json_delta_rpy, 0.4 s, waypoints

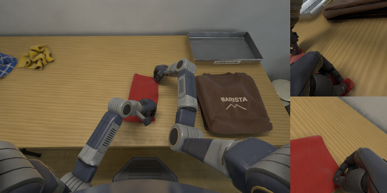R 585 -66 817, -10 23 -97, 91 42 1, 0, tips 16 51 122, 16 61 124, 6 43 73, -10 40 65, -22 40 59. L 365 -33 816, -15 -19 -97, -75 67 -1, 0, tips 17 -38 123, 16 -54 125, 6 -44 69, -10 -40 61, -21 -39 55. Base. Head 0 60. Camera 97 1 1484, 50 0 -87, 0 -100 0

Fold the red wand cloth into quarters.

{"right": {"position": {"x": -1.5, "y": 1.4, "z": 4.0}, "rotation": {"roll": -0.4, "pitch": 0.7, "yaw": 0.1}, "grip": 0.01, "thumb": {"thumb_x": 4.4, "thumb_y": 28.7, "thumb_z": -19.0}, "index": {"index_x": 6.3, "index_y": -31.0, "index_z": -15.6}, "middle": {"middle_x": 0.0, "middle_y": 0.0, "middle_z": -4.1}, "ring": {"ring_x": 0.0, "ring_y": 0.0, "ring_z": -4.1}, "little": {"little_x": 0.8, "little_y": 0.5, "little_z": -4.1}}, "left": {"position": {"x": -0.7, "y": 2.7, "z": 5.7}, "rotation": {"roll": 0.3, "pitch": 0.3, "yaw": -0.1}, "thumb": {"thumb_x": 3.2, "thumb_y": -34.7, "thumb_z": -19.1}, "index": {"index_x": 7.9, "index_y": 37.0, "index_z": -23.2}, "middle": {"middle_x": 0.0, "middle_y": -0.1, "middle_z": -4.8}, "ring": {"ring_x": 0.0, "ring_y": 0.0, "ring_z": -3.0}, "little": {"little_x": -0.2, "little_y": -0.5, "little_z": -3.2}}, "base": {"forward": 0.0, "left": -0.1, "turn_left": 0.0}, "head": {"pan": -0.1, "tilt": 0.0}}
